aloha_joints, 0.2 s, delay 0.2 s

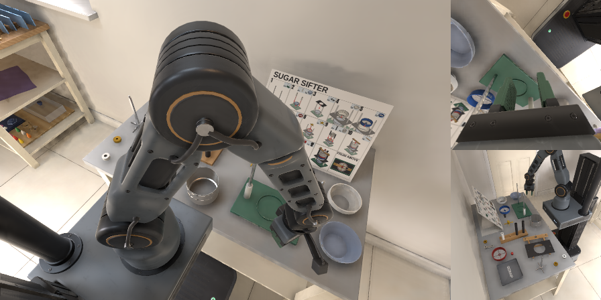R joints 60 19 130 0 30 65, 231 -293 137, 0 0 -100, -82 57 0, 40. Torso joints 509. Base. Camera -36 -217 741, 57 25 -78, 45 -89 5
[1.042, 0.336, 2.276, -0.004, 0.526, 1.135, 0.43, 0.509, 0.000, 0.000, 0.000]

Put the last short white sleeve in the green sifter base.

[0.878, 0.225, 2.206, -0.004, 0.708, 1.298, 0.43, 0.509, 0.000, 0.000, 0.000]
